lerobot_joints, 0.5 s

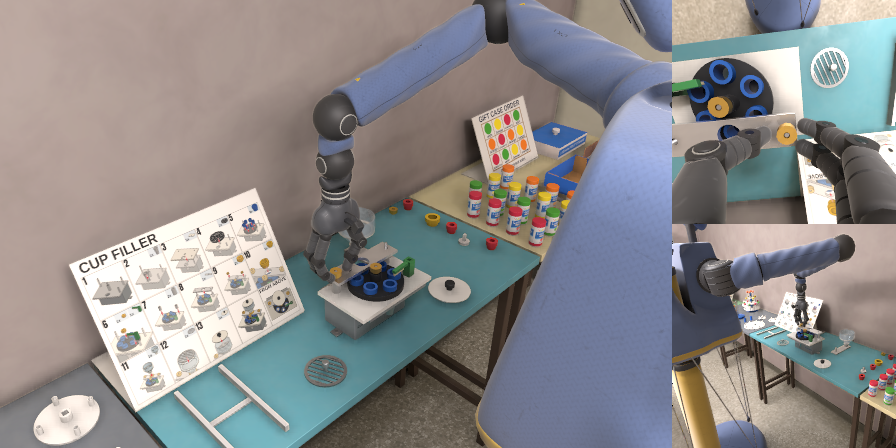R joints 101 27 -113 111 -70 3 93, 685 -71 171, 0 0 -100, 17 98 0, 32, tips 0 -28 176, 15 27 178, -15 27 178. Torso joints 788. Base. Camera -128 696 961, 62 -59 -52, -69 -72 -1
{"j1.pos": 101.4, "j2.pos": 26.7, "j3.pos": -113.5, "j4.pos": 111.2, "j5.pos": -69.6, "j6.pos": 2.7, "j7.pos": 93.0, "grip.pos": 21, "thumb_x.pos": 0.0, "thumb_y.pos": -27.8, "thumb_z.pos": 176.4, "index_x.pos": 15.2, "index_y.pos": 26.7, "index_z.pos": 177.9, "middle_x.pos": -15.2, "middle_y.pos": 26.6, "middle_z.pos": 177.9, "t1.pos": 787.8, "forward.pos": 0.0, "left.pos": 0.0, "turn_left.pos": 0.0}

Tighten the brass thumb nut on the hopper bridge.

{"j1.pos": 104.2, "j2.pos": 25.3, "j3.pos": -117.5, "j4.pos": 111.2, "j5.pos": -66.0, "j6.pos": 4.3, "j7.pos": 40.8, "grip.pos": 21, "thumb_x.pos": 0.0, "thumb_y.pos": -28.3, "thumb_z.pos": 176.4, "index_x.pos": 15.2, "index_y.pos": 26.5, "index_z.pos": 177.9, "middle_x.pos": -15.2, "middle_y.pos": 26.7, "middle_z.pos": 178.0, "t1.pos": 787.7, "forward.pos": 0.0, "left.pos": 0.0, "turn_left.pos": 0.0}
